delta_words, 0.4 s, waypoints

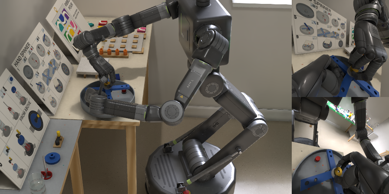R -177 1049 1616, 0 100 0, 83 0 -56, 22, tips 15 26 125, 24 64 126, 6 63 125, -10 42 58, -22 41 53. L -196 1089 1590, 43 50 75, 87 0 -49, 0, tips 21 -44 81, 17 -48 125, 6 -44 74, -10 -41 66, -22 -39 60. Base. Camera 1162, 0 57 82, 100 0 0

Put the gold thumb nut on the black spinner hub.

R left 1 down 1 away 4 cw 41 close 1t500501500i500500499m500499500r500499501l500499501 L right 7 away 1 ccw 9t500500500i499500500m500500500r500501500l500500500
